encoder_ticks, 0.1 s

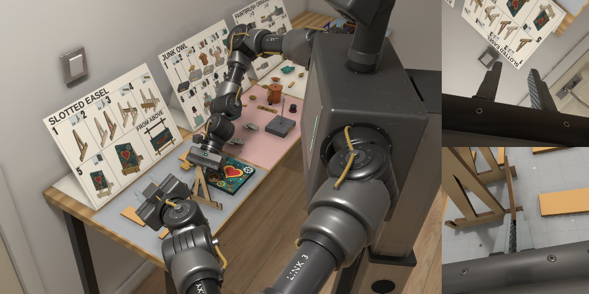R joints 67 50 -121 117 5 -12 -123, 423 -130 873, 29 76 -59, 93 -36 0, 5. L joints 65 60 -85 134 -6 -24 106, 493 124 1105, 57 -77 -29, 59 63 -51, 39. Torso joints 806. Base. Camera 276 853 1791, 6 -79 -61, -100 -9 3
2814,2620,670,3380,2103,1915,647,5,2786,2733,1078,3578,1980,1777,3259,39,806,0,0,2048

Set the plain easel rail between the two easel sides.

2808,2619,670,3376,2107,1916,643,0,2786,2733,1078,3578,1980,1777,3260,39,806,0,0,2048
